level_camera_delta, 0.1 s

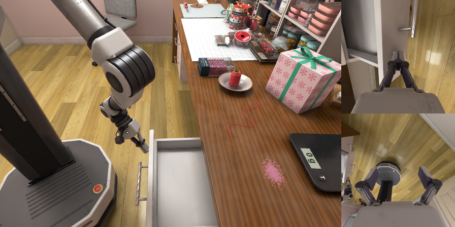R -355 258 -221, 0 100 0, -78 0 -62, 96. L -98 655 466, 55 77 -32, -82 57 -4, 0. Camera 1197, 1 69 72, 100 -1 0

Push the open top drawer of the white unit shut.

R500500500 L558500503501499493500
